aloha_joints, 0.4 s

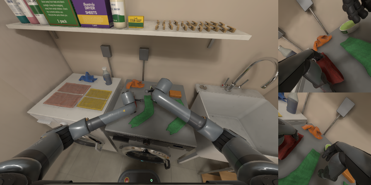R joints 31 36 -43 108 19 -79 54, 599 -109 958, 0 1 -100, 100 2 0, 37, tips 16 20 123, 26 74 125, 6 74 125, -15 74 121. L joints 36 32 -59 96 8 -72 72, 605 61 880, 6 1 -100, -100 -6 -6, 96, tips 17 11 123, 29 -104 124, 6 -105 125, -18 -105 121. Torso joints 721. Base. Head 0 46. Camera 131 0 1478, 70 0 -72, 0 -100 0
[0.622, 0.552, -1.025, 1.671, 0.148, -1.250, 1.254, 1.00, 0.017, 0.011, 0.123, 0.029, -0.104, 0.124, 0.006, -0.105, 0.125, -0.018, -0.105, 0.121, 0.546, 0.628, -0.745, 1.885, 0.337, -1.382, 0.944, 0.39, 0.016, 0.020, 0.123, 0.026, 0.074, 0.125, 0.006, 0.074, 0.125, -0.015, 0.074, 0.121, 0.721, 0.000, 0.000, 0.000, 0.001, 0.799]

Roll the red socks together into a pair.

[0.583, 0.565, -1.038, 1.715, 0.084, -1.249, 1.288, 1.00, 0.017, 0.010, 0.123, 0.029, -0.104, 0.124, 0.006, -0.104, 0.124, -0.018, -0.103, 0.121, 0.546, 0.628, -0.745, 1.885, 0.336, -1.382, 0.944, 0.39, 0.016, 0.020, 0.124, 0.026, 0.073, 0.124, 0.006, 0.073, 0.125, -0.015, 0.074, 0.121, 0.721, 0.000, 0.000, 0.000, 0.001, 0.799]
